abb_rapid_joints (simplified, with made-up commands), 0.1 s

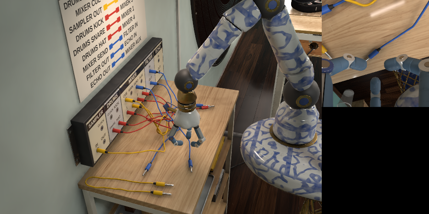R joints -14 19 14 121 -7 40 172, 398 167 93, -1 0 -100, -76 -65 0, 33, tips 0 -24 132, 21 12 132, -21 12 132. Torso joints 582. Base. Camera 90 1079 896, 33 -76 -56, -93 -37 -5
MoveAbsJ [-13.6,19.2,14.4,121.5,-6.9,40.3,172.1], v10, fine, tool0;
g_MoveTo 32.7;
Set_thumb [0.0,-24.0,132.4];
Set_index [20.7,12.4,132.5];
Set_middle [-21.4,12.5,132.4];
Set_torso [581.7];
Set_base [0.0,0.0,0.0];

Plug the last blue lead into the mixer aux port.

MoveAbsJ [-13.5,19.5,14.2,121.7,-6.9,39.8,172.4], v20, fine, tool0;
g_MoveTo 31.4;
Set_thumb [0.0,-23.0,132.4];
Set_index [19.7,11.4,132.5];
Set_middle [-21.3,12.4,132.7];
Set_base [0.1,0.0,0.0];
